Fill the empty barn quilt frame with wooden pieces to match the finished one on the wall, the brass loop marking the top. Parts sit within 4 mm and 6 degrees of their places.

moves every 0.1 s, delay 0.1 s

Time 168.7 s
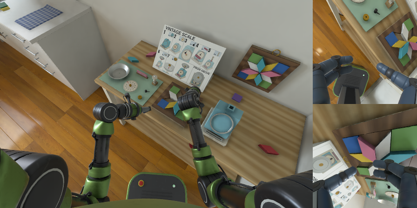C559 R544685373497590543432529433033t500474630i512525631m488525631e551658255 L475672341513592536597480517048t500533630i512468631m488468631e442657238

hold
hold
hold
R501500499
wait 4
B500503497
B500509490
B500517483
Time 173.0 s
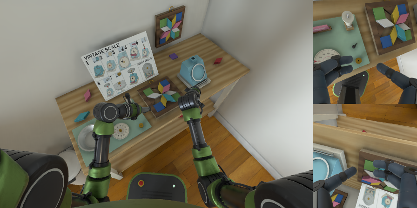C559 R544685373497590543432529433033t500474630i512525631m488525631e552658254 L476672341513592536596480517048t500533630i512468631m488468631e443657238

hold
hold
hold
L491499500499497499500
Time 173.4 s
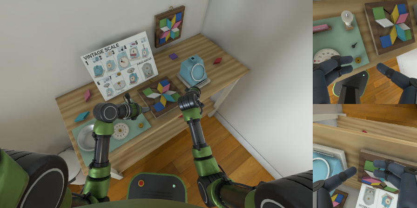C559 R544685373497590543432529433033t500474630i512525631m488525631e551658255 L475672341513592536597480517048t500533630i512468631m488468631e442657238

L483499501498494498500
L470500503498488498500
L459501504498483497500
L446503505499476497500
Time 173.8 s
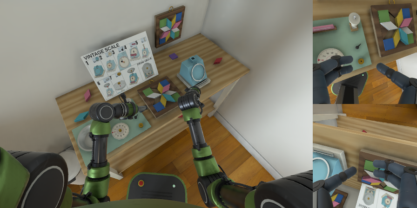C559 R544685373497590543432529433033t500474630i512525631m488525631e551658255 L469672342512593535595478524048t500533630i512468631m488468631e443657238

L437504506500469497500t500496500i500504500m500504500
L431504510499464498500t500495500i500505500m500505500
L430503513498461498500t500495500i500505500m500505500
L429503515497460498500t500495500i500505500m500505500
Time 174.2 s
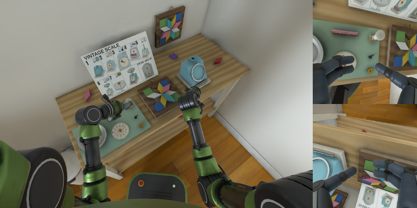C559 R544685373497590543432529433033t500474630i512525631m488525631e551658255 L450673344504593537581475553041t500529630i512471631m488471631e446657235

L429504515497459497500t500498499i500501500m500501500
L428506514498460495500t500495498i500504499m500504499
L427508512500460493500t500498500i500501500m500501500
L428512508503460493500t500495498i500504499m500504499
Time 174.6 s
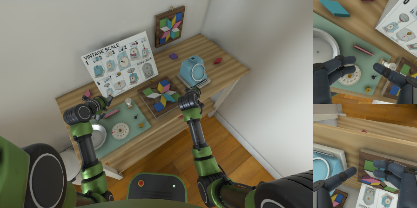C559 R544685373497590543432529433033t500474630i512525631m488525631e551658255 L428675349494594533551475583033t500525629i512475630m488475630e448657239

L430517504504460494500t500501501i500500501m500500501
L431521500502460493500t500502501
L433524498499461491500
L437525499492465488500
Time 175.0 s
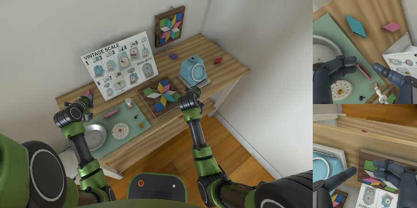C559 R544685373497590543432529433033t500474630i512525631m488525631e551658255 L406680351488594531510470595032t500525629i512476631m488476631e448658243

L442525503485470487500
L452523506481476487500
L462520508480481489500
L475517506484487492500
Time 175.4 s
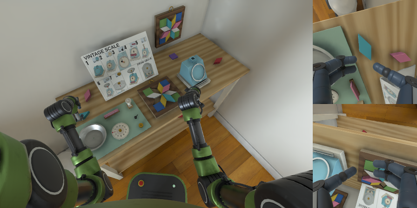C559 R544685373497590543432529433033t500474630i512525631m488525631e551658255 L389689352495599514476486596033t500526630i512475631m488475631e442658255

L484514503488492495500
hold
L497504499
hold
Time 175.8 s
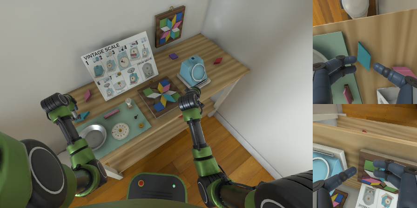C559 R544685373497590543432529433033t500474630i512525631m488525631e551658254 L383693353500600500467500594033t500526630i512475631m488475631e435657265

hold
L501500500
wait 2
L501503499
L501508498
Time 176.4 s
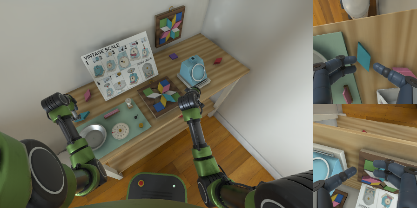C559 R544685373497590543432529433033t500474630i512525631m488525631e551658254 L383694353500600500467500594033t500526630i512475631m488475631e435657265

L501514497
L501518497
L501519498
L501518498
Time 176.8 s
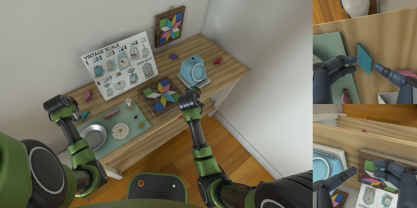C559 R544685373497590543432529433033t500474630i512525631m488525631e551658254 L384698352500600500467500594033t500526630i512475631m488475631e436657265

L501514499
L501510499
hold
hold
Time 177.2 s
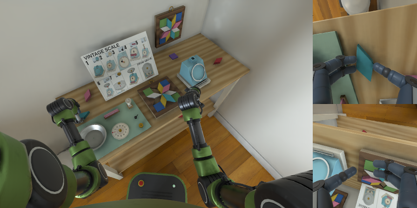C559 R544685373497590543432529433033t500474630i512525631m488525631e551658254 L384703352500600500467500594033t500526630i512475631m488475631e436658264

hold
L500500499t500496500m500505500
Lt500495500
Lt500499499i500501499m500501499
Lt500497498i500504498m500503498
hold
L500499499m500504499
L501498499i500502500
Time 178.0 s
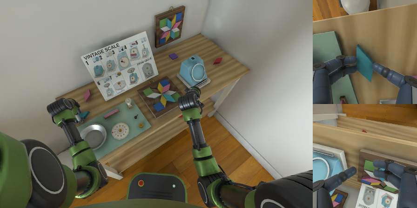C559 R544685373497590543432529433033t500474630i512525631m488525631e551658254 L384703352500600500467500594029t500523628i512477630m488477630e436658264

L501497499t500497500i500503500
L501496499t500497499m500503499
L500495499t500496499i500503499m500503499
L500494500t500495498i500504499m500504499
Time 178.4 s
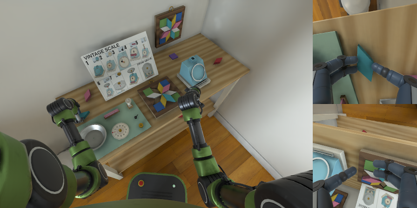C559 R544685373497590543432529433033t500474630i512525631m488525631e551658254 L384702352500600500467500594027t500522629i512478630m488478630e436658264

hold
Lt500494497i500505498m500505498
L501498499t500493497i500506498m500506498
hold
hold
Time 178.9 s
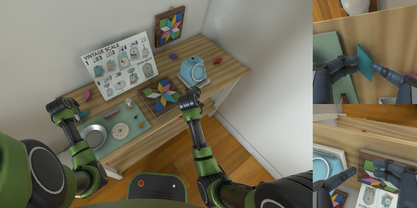C559 R544685373497590543432529433033t500474630i512525631m488525631e551658254 L384701352500600500467500594027t500522629i512478630m488478631e436657264

Lt500491496i500507497m500507497
hold
hold
L501499499
L502498499
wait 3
L501493499
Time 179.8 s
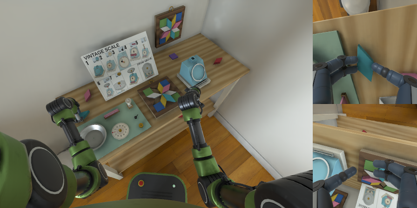C559 R544685373497590543432529433033t500474630i512525631m488525631e551658254 L384701352500600500467500594027t500522629i512478630m488478631e436658264

L502486499501501501500
L504481501505502503500
L507479504509505505500
L511480505512508507500
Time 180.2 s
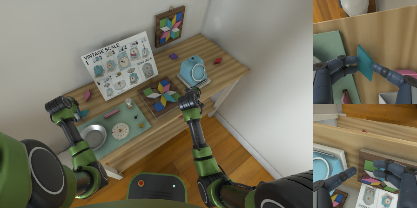C559 R544685373497590543432529433033t500474630i512525631m488525631e551658254 L385697353499600502468497595027t500522629i512478630m488478631e437658263

L515480506515510508500
L518479506516512509500
L521479504516514510500
L525479503514516510500
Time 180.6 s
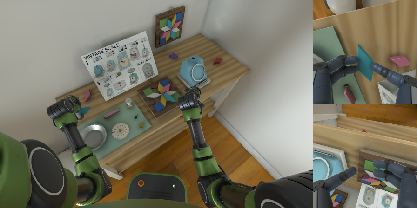C559 R544685373497590543432529433033t500474630i512525631m488525631e551658254 L389691355491598518479480596027t500522629i512478630m488478631e441658257

L529480503513517510500
L531484504510519510500
L533487506508521509500
L533488507505522508500
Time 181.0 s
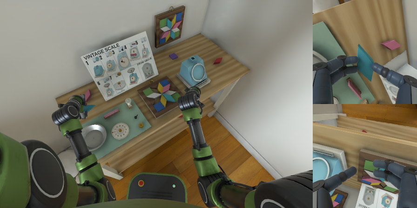C559 R544685373497590543432529433033t500474630i512525631m488525631e551658255 L397685357486593533500467594027t500522629i512478630m488478631e446658249

L533487508501523506500
L533483509499523505500
L533479510497524504500
L533478510497523504500
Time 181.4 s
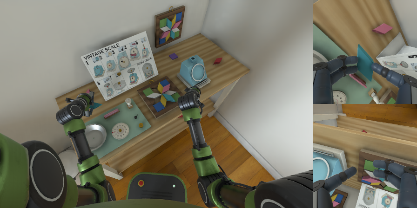C559 R544685373497590543432529433033t500474630i512525631m488525631e551658255 L408681360487592538525466591027t500522629i512478630m488478631e446658247

L532478510498522504500
L530480509499519504500
L526483507500516504500
L522487506501512503500
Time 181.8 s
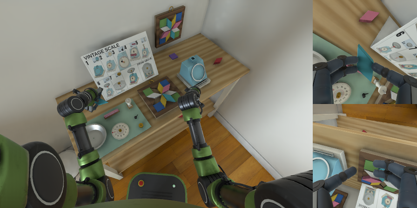C559 R544685373497590543432529433033t500474630i512525631m488525631e551658254 L418675363492592538547470583027t500522629i512478630m488478631e444659251

L517490504502509503500
L512494502
hold
hold
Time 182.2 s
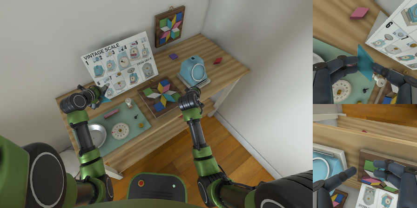C559 R544685373497590543432529433033t500474630i512525631m488525631e551658254 L423672364492591540556471578027t500522629i512478630m488478631e444659253

hold
hold
B501500499
B506497493
Lt500490495i500508496 B512493486
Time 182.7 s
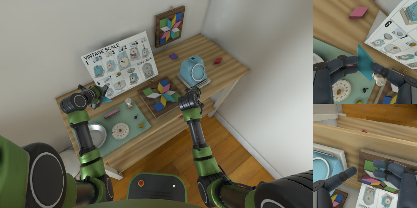C559 R544685373497590543432529433033t500474630i512525631m488525631e551658255 L423672365493591540556470577027t500522629i512478630m488478631e444659253

B515492484
L503500502 B509495490
hold
hold
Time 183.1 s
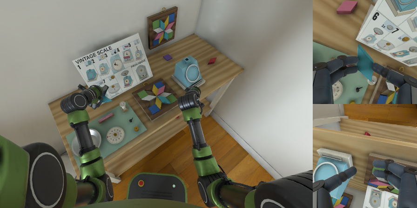C559 R543685372497591542432529433033t500474630i512525631m488525631e550658253 L423672364492591540556471578027t500522629i512478630m488478631e443658252

hold
hold
hold
hold
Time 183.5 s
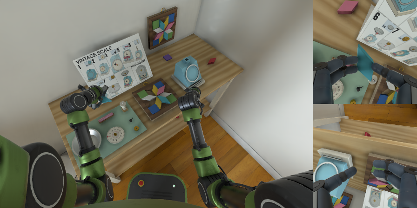C559 R544684373497590543432530433033t500474630i512525631m488525631e552658255 L423672365493591541556470577027t500522629i512478630m488478631e444659254

hold
hold
hold
hold
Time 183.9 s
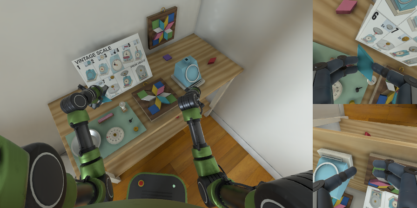C559 R544685372497590542432529433033t500474630i512525631m488525631e551658254 L423672364492591540556470577027t500522629i512478630m488478631e443658252

hold
hold
L506495502499501500500
L513490505
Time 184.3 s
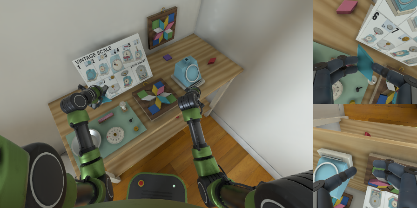C559 R544685373497590543432529433033t500474630i512525631m488525631e551658255 L423672365493591540556470577027t500522629i512478630m488478631e444659253

L523485509498503500500
L533484514498505500500
L544484520499508499500
L553487524500509498500
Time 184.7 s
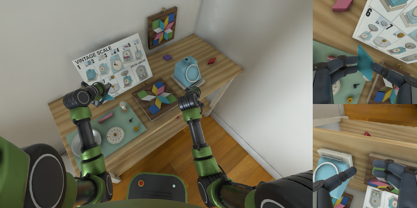C559 R544685373497590543432529433033t500474630i512525631m488525631e551658255 L429669367493592539558472577027t500522629i512478630m488478631e443658256

L560492527502510497500
L563499528503511497500
L564507528503512497500
L563516527501513498500
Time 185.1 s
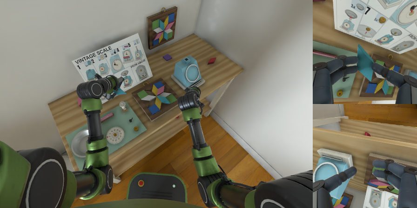C559 R544685373497590543432529433033t500474630i512525631m488525631e551658254 L446666375499592540565470570027t500522629i512478630m488478631e443658263

L562524527497513500500
L560529527492513501500
L556533526487512502500
L552535524483510503500
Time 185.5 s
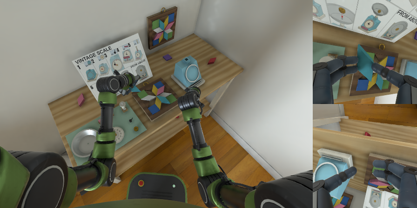C559 R544685373497590543432529433033t500474630i512525631m488525631e551658254 L466672384505593537574471561027t500522629i512478630m488478631e445657272

L545533521480508504500
L539528519479507504500
L531521515481505504500
L524515511484504503500
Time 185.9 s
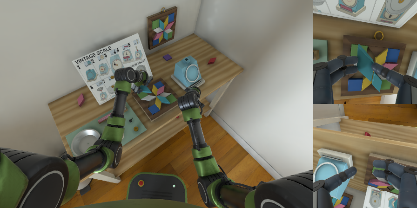C559 R544685372497590543432529433033t500474630i512525631m488525631e551658254 L481683391504598518580486558027t500522629i512478630m488478631e450651288

L516513507488503502500
L510512504492502501500
L505509501
hold
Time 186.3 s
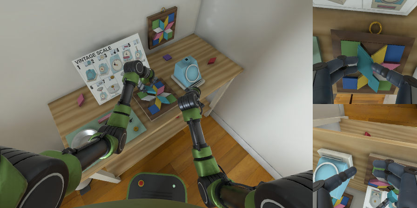C559 R544685372497590543432529433033t500474630i512525631m488525631e551658254 L487688393501600502583498556027t500522629i512478630m488478631e453646298

hold
hold
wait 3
L499499500
hold
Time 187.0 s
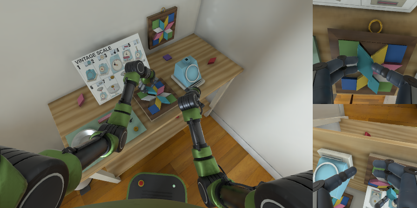C559 R544685372497590543432529433033t500474630i512525631m488525631e551658254 L488690394501600501583499556027t500522629i512478630m488478631e454645299

hold
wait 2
L499501500
L498503500499500500500
L498507500
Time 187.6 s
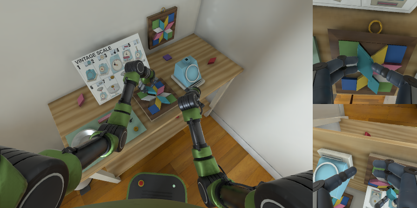C559 R544685372497590543432529433033t500474630i512525631m488525631e551658254 L487690394501600501583499556027t500522629i512478630m488478631e454645299

L499509500
L499511499
L500511499
L501509498
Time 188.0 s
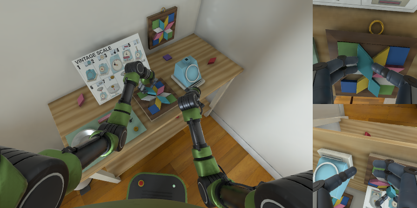C559 R544685372497590543432529433033t500474630i512525631m488525631e551658254 L487693394501600500583499556027t500522629i512478630m488478631e454645300

L501506497
L501506497
L501507497
L501507498
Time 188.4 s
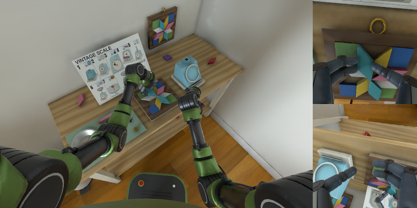C559 R544685372497590543432529433033t500474630i512525631m488525631e551658254 L487695394501600500583499556027t500522629i512478630m488478631e454645299

L500505499
L500503499
hold
hold
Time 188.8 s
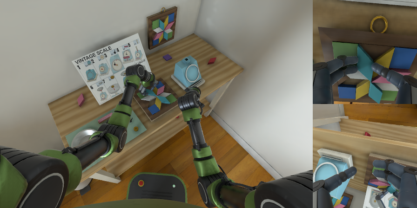C559 R544685372497590543432529433033t500474630i512525631m488525631e551658254 L487697394501600500583499556027t500522629i512478630m488478631e454645299

L500500499
L500499499t500493497i500507497m500506498
Lt500498499i500502499m500502499
Lt500501500i500499500m500499500
Lt500502500i500498500m500498500
hold
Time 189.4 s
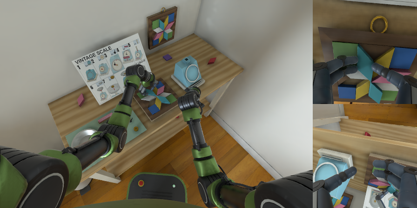C559 R544685372497590543432529433033t500474630i512525631m488525631e551658254 L487697393501600500583499556027t500522628i512478630m488478631e454645299

Lt500502500m500498500
Li500499500
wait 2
L498491499t500501501
L495484498502500500500
L488480494506500499500
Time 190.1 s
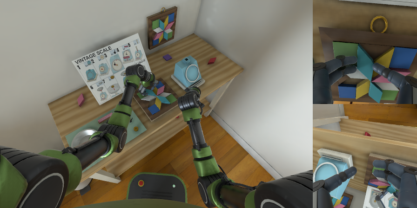C559 R544685372497590543432529433033t500474630i512525631m488525631e551658254 L487696393501600500583499556032t500525629i512476631m488476631e454645299

L480480489511501497500
L471474485516501496500
L465465483520501496500
L460454483521501498500
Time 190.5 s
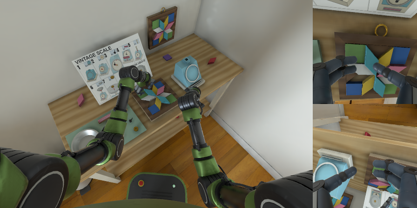C559 R544685372497590543432529433033t500474630i512525631m488525631e551658254 L481689391504599512583490555033t500525629i512476631m488476631e451649292

L457449482520501500500
L452454478517501502500
L446464473515501503500
L440479469512502504500
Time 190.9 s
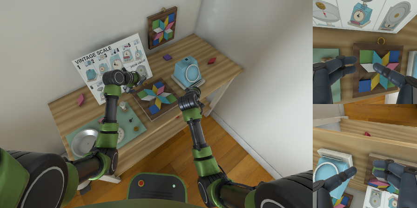C559 R544685372497590543432529433033t500474630i512525631m488525631e551658254 L467675386505594533584478550033t500525629i512476631m488476631e446655279

L435489467510502505500
L433495468506501506500
L432495472502501507500
L431494477500500508500
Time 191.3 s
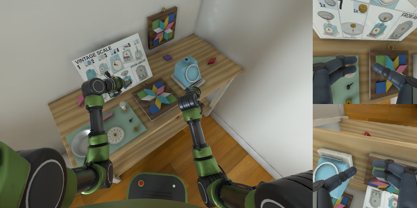C559 R544685373497590543432529433033t500474630i512525631m488525631e551658254 L447671377501591542585477547033t500525629i512476631m488476631e442657267

L429494483499501509500
L427497490498500509500
L426500496498501509500
L427501503496500508500
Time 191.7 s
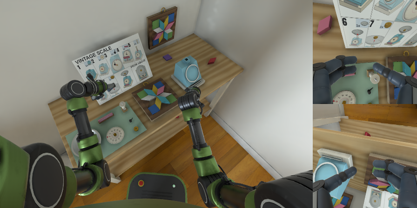C559 R544685373497590543432529433033t500474630i512525631m488525631e551658254 L425670372494591542588485546033t500525629i512476631m488476631e439657266

L427503508494501507500
L429509508491502505500
L430517506488503502500
L434528502486504499500
